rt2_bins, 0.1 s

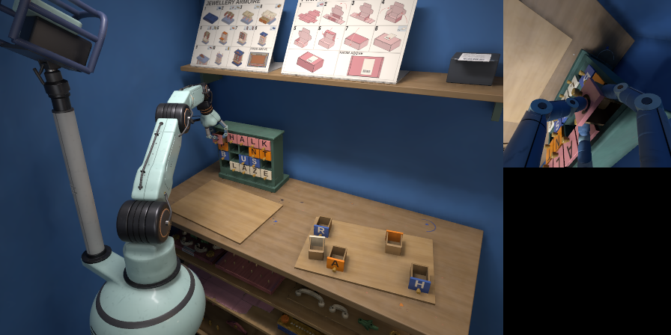R 668 306 259, 32 1 -95, 95 2 32, 35, tips 0 -10 142, 32 13 146, -30 12 146. Base. Camera -456 -702 871, 72 52 -47, 56 -83 -6

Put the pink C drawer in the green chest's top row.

0 129 128 128 128 128 128 219 128 128 128 128 128 128 128 128 128 128 128 128
